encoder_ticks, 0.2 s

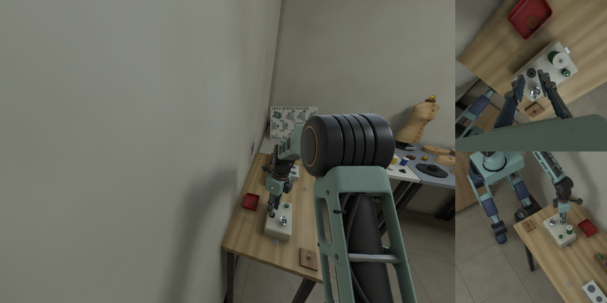R joints -19 38 -6 92 5 51 127, 552 139 106, 0 0 -100, 90 -43 0, 35. Torso joints 284. Camera 5 164 703, 81 28 -52, 32 -95 0
1828,2479,1979,3090,2100,2625,3497,35,284

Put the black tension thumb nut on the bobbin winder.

1829,2498,1980,3094,2103,2601,3494,35,284
